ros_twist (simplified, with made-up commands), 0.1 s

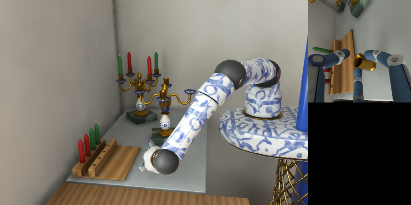R 477 260 873, 37 -82 -44, -22 39 -90, 31, tips 0 -30 147, 19 7 144, -19 7 145. Base. Camera 258 1178 1395, 21 -93 -30, -98 -21 -3

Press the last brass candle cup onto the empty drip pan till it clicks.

twist: {linear: {x: 0.000, y: -0.004, z: -0.009}, angular: {x: -0.07, y: 0.04, z: 0.03}}
gripper: {position: 0.016}
thumb: {thumb_x: 0.000, thumb_y: 0.000, thumb_z: 0.000}
index: {index_x: 0.000, index_y: 0.000, index_z: 0.000}
middle: {middle_x: 0.000, middle_y: 0.000, middle_z: 0.000}
cmd_vel: {linear: {x: 0.000, y: 0.000}, angular: {z: 0.00}}
